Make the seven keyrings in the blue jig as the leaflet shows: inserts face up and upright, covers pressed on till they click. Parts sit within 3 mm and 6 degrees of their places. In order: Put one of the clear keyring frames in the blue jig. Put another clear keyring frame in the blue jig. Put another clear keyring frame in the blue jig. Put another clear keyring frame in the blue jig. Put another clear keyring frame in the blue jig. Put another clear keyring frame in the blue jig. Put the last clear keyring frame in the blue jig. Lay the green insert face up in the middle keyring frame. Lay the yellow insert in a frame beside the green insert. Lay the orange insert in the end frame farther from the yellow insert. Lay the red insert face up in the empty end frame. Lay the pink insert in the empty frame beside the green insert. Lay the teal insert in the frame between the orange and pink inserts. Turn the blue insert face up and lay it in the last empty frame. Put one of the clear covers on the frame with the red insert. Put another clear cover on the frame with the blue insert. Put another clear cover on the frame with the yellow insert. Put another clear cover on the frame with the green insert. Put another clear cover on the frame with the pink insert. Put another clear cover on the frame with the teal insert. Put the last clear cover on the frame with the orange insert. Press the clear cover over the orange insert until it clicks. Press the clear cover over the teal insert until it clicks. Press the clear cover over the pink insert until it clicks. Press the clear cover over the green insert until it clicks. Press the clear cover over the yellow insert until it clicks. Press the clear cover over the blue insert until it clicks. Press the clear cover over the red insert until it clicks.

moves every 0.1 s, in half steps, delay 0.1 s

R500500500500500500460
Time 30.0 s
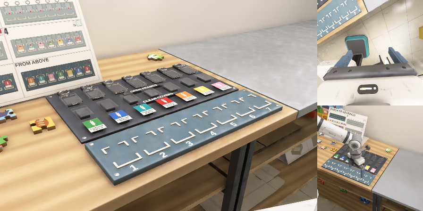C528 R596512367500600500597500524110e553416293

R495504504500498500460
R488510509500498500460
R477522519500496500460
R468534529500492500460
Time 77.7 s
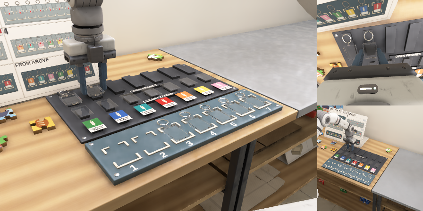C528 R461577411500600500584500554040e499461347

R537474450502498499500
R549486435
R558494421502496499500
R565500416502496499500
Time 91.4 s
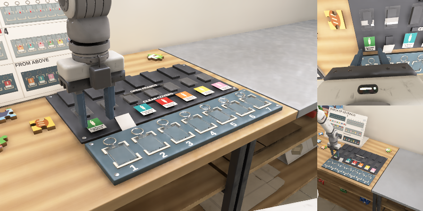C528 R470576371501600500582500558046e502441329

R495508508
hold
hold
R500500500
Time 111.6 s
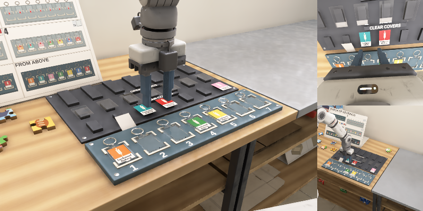C528 R502573390500600500582500558044e520439337

R516516543
R512518527
R507512514
R503506508
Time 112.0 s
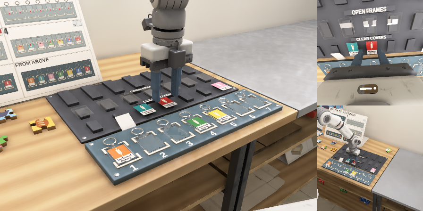C528 R506577400500600499582500558044e522445344

R501504502
hold
hold
hold
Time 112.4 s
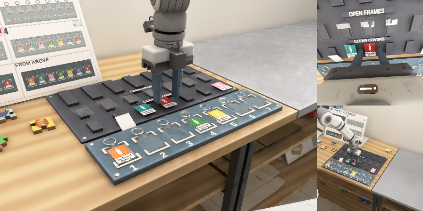C528 R507578401500600500582500558044e522446345

R500502500
R500508500
R500510500
R500510500
R500508500
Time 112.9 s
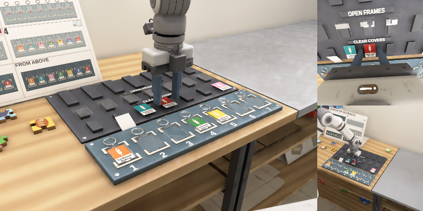C528 R507579401500600500582500558044e522446346

hold
R500502500
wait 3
R499500498500500500489
hold
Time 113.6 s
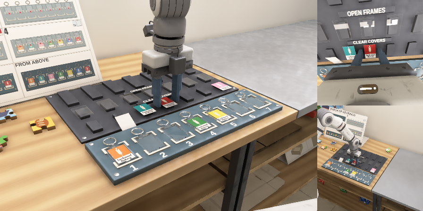C528 R507580401500600500582500558044e522447346

hold
hold
hold
hold
R500490500
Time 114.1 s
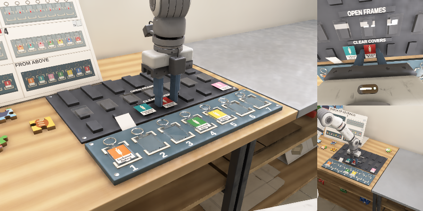C528 R506580401500600500582500558034e522447346

R503482501
R515472501
R530466502
R559474504
